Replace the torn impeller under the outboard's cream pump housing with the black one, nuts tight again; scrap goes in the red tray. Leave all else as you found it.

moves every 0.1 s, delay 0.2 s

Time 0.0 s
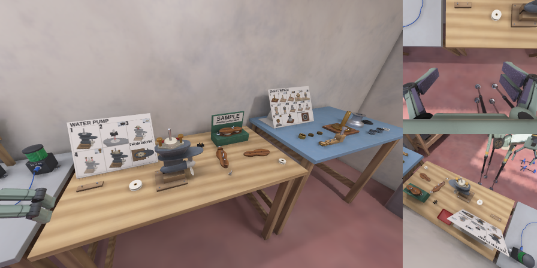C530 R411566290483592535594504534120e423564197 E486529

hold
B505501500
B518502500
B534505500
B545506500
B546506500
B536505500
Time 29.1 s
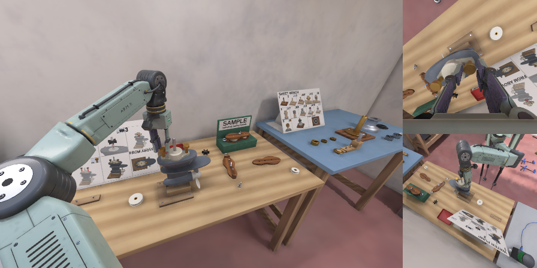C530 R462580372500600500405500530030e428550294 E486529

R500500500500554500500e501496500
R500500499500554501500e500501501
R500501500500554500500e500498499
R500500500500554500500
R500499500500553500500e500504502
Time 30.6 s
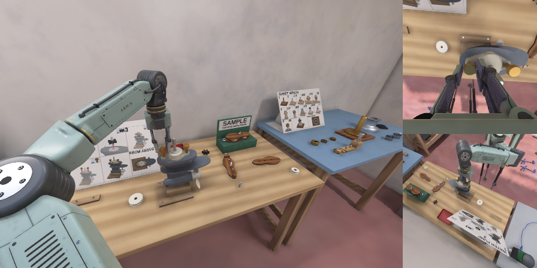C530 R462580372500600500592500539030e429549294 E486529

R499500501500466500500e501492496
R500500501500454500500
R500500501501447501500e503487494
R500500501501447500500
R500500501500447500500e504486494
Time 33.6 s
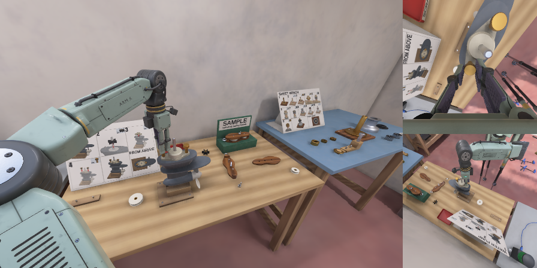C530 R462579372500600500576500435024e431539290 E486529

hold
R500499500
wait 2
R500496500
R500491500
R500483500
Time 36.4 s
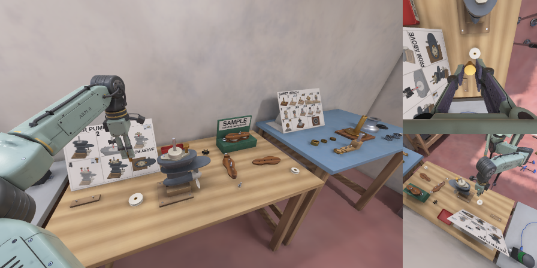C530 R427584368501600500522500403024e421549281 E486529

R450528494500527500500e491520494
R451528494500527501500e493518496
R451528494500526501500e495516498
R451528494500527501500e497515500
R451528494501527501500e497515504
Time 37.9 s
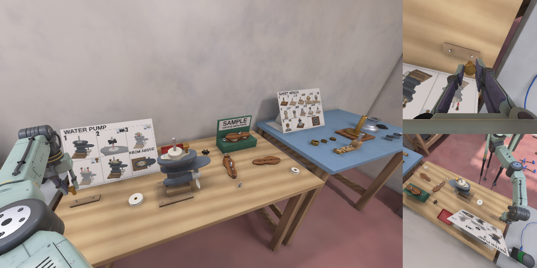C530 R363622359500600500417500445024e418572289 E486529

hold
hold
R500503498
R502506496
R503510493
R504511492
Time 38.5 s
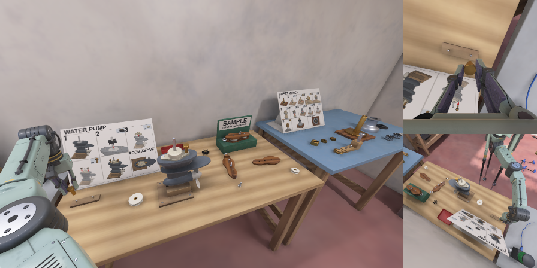C530 R362623359500600500416500446024e419572289 E486529

R502510494
R501509498
R501509500
R500509500
R500508500
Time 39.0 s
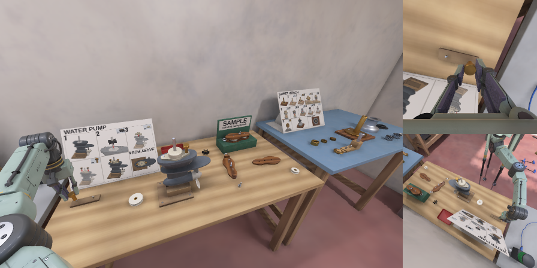C530 R363628356500600500416500446024e415575282 E486529

R500506500
R500504500
hold
hold
R500500500500500500515
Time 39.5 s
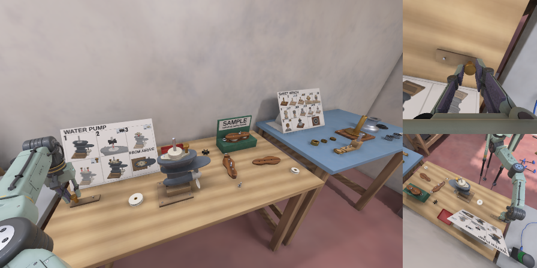C530 R363632356500600500416500446024e415577282 E486529

R500500500500500500507
hold
hold
R500497500
R500491500
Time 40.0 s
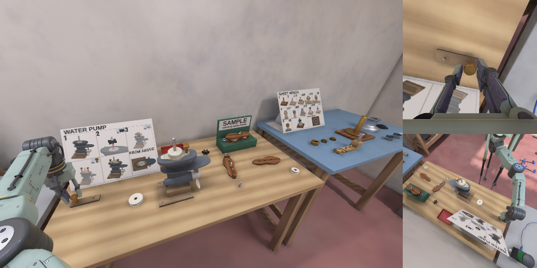C530 R363632356500600500416500446031e415577282 E486529

R501481501500501501500
R504471503500504500500e504482503
R510466507500512500500
R518464514500522500500
R527465520500531500500
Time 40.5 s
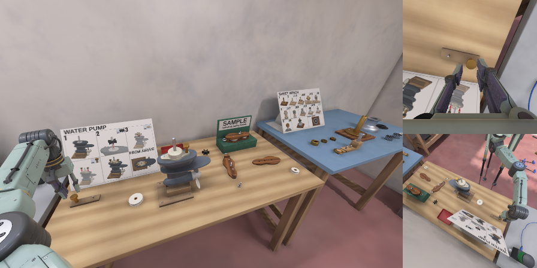C530 R364622357500600500414500450031e415573283 E486529

R532464523499536500500
R535462523499539500500
R536463521500539500500e512480514
R539463521500541500500e513479512
R539465519500539500500e514481513
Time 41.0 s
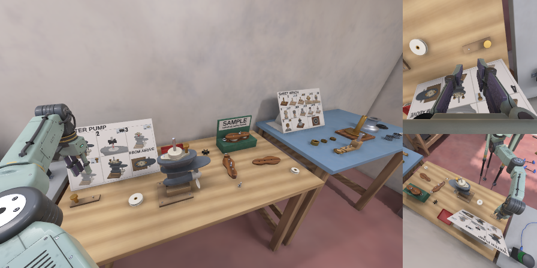C530 R380603368500600500400500508031e420564289 E486529

R540467518500539500500e514483513
R541467516500540499500e514485513
R542468515500541499500e515485513
R543470513499540500500e516484512
R544473512499540500500
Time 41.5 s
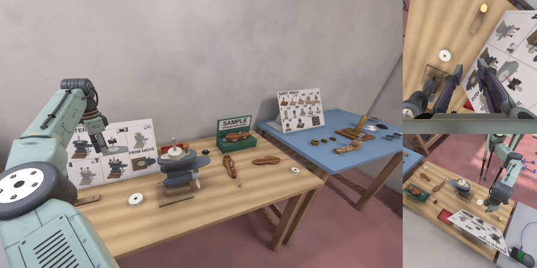C530 R401585377500600500431500572031e427554295 E486529

R545474511500540500500
R545476510500541500500
R544478508500540500500
R546480506500540499500e513489508
R546482505500540499500e513488506
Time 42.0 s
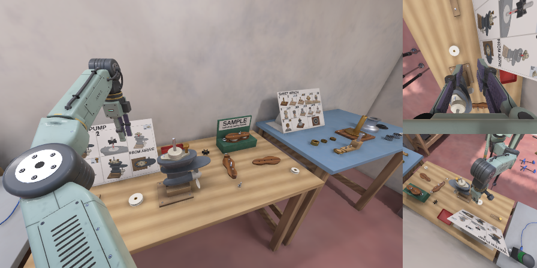C530 R424571383499600500497500600031e435548301 E486529

R547484503499540500500e514488505
R547487501499540500500e512490505
R547490500500540500500e510492504
R547493499500541499500e509494504
R546496497500540499500e507497505
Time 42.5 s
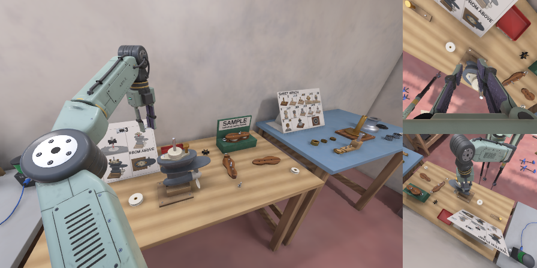C530 R448563385499600500565501576031e441542304 E486529

R546498496500539499500e506499505
R545501494500538500500e505502506
R542503493499536500500e506503507
R536505493499532499500e504504506
R530507494500526499500
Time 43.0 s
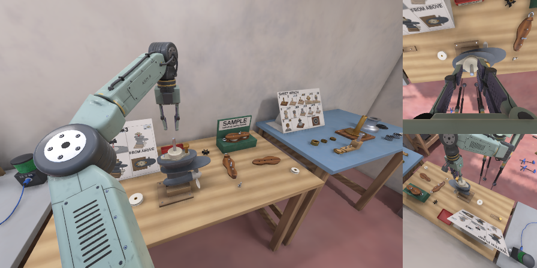C530 R473561383499600501599501514031e445541307 E486529

R521511495500519500500
R512517497500511500500
R506524499499505499500
R501530500e489515499
R500529500
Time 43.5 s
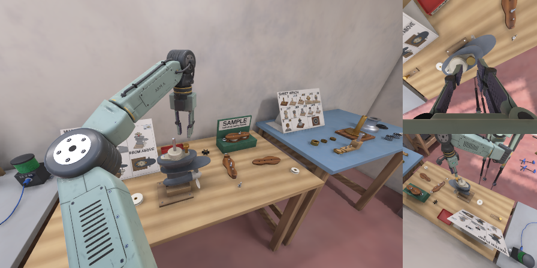C530 R485568381499600501597501478031e445544309 E486529

R500523500500500500500
R500516500
R500511500
R500507500
hold
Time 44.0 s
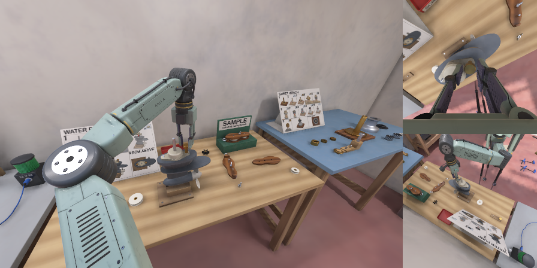C530 R485580381500600500597500477031e441551309 E486529

hold
hold
R500499499500492500469
R500499498500482500500e499494496
R500499499500465500500
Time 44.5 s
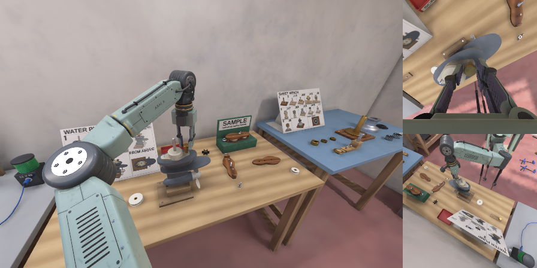C530 R485581381500600500598500478031e440552309 E486529

R499499500500451500500e500490495
R500499500501444500500
R500499500501442500500e501488494
R500499500500442500500
R500499500500443500500e503486494
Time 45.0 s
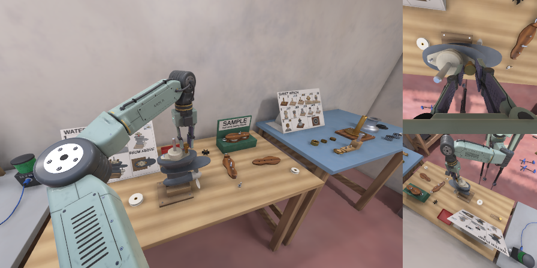C530 R485581380500600500586500552024e440548307 E486529

R500499500500442500500
R500499500500441500500e503485493
R500499500500442500500e501495498
R500499500500442500500
R500499500500441500500
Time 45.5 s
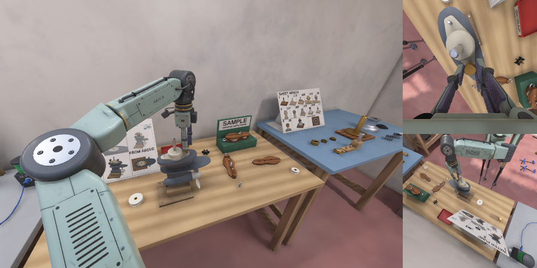C530 R485581380500600500499500600024e441542304 E486529

R500499500500442500500e501499500
R500499500500443500500
R500499500500442500500e500502501
R499499500500443500500
R499499500500442500500e500501501
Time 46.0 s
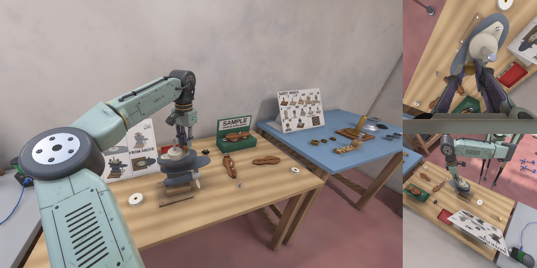C530 R485581380500600500413500549024e441541304 E486529

R499499500500443500500
R500499500500442500500e500499500
R499499500500442500500e499503502
R499499500500443500500
R499499500500441500500e500502501
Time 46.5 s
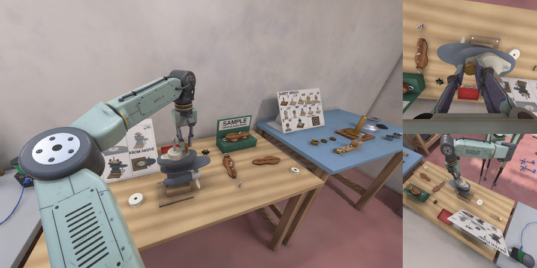C530 R485581380500600500410500457024e441541304 E486529

R499499500500441500500
R499499500500442500500
R499499500500442500500e500499500
R499499500500442500500
R500499500500446500500
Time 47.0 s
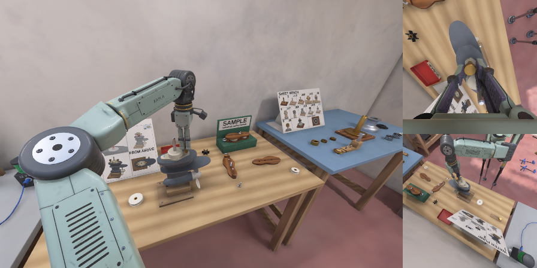C530 R485581380500600500501500400024e442541304 E486529

R500499500500466500500
R500499500500486500500
hold
hold
hold
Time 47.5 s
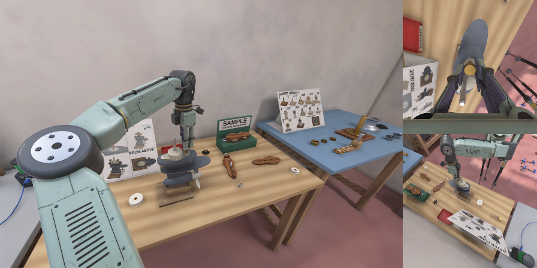C530 R485581380500600500559500420024e442540303 E486529

hold
R500498499
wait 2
R500498499500508500515
R500498499500519500506
R500499500500535500500e499506503
R500501501500548500500
R500501500500556500500e497512505
R500500500500557500500
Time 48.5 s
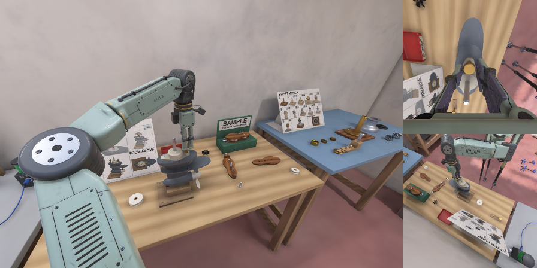C530 R485580380500600500535500406030e441541304 E486529

R500500500500558501500e499511506
R501500500500558500500
R501500500500558500500e499510505
R500501500500558500500
R500500500500557501500e500509504
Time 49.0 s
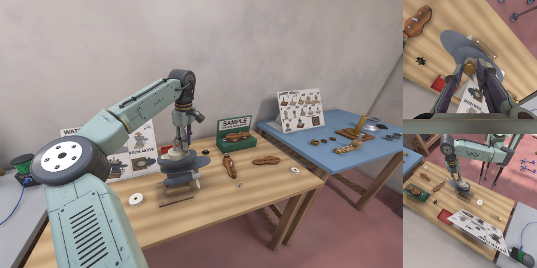C530 R485580380500600500439500421030e440548307 E486529

R500500500500558500500e501506504
R500500500500558500500e501497499
R500500500500557500500
R499500500500558501500e500503502
R500500500500557501500e500497499
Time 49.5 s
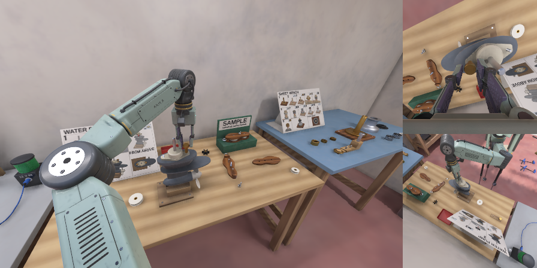C530 R485580380501600500401500513030e440551308 E486529

R500500500500558500500e500495498
R500500499500558500500
R500500500500558500500e500498499
R500501500500558500500e501495499
R500499500500558500500
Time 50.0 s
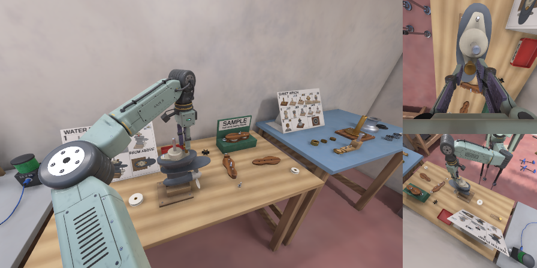C530 R485580380500600500462500593030e440551309 E486529

R500500500500557500500e500501500
R500501501500558500500e501496499
R500500500500557500500
R500499500500556500500e500503501
R500500500500554500500e500495497
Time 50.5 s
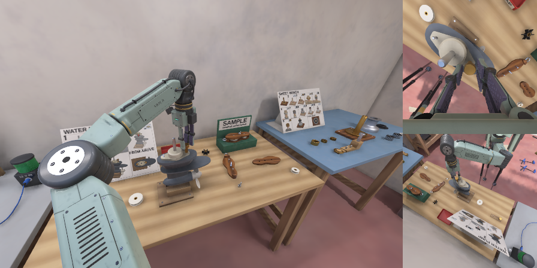C530 R485580380500600500562500578030e440550308 E486529

R500500500500535500500
R500499499500513500500
hold
hold
R500500500
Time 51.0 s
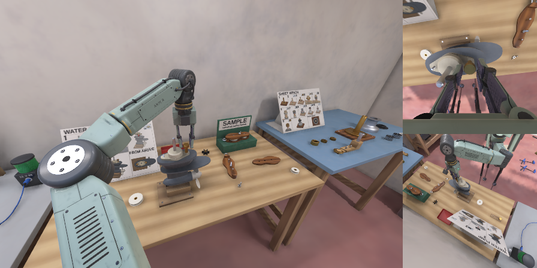C530 R485580380500600500598500519030e440550308 E486529

hold
R500501500
R500501500
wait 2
R500501501500492500470
R500501501500482500500e500495498
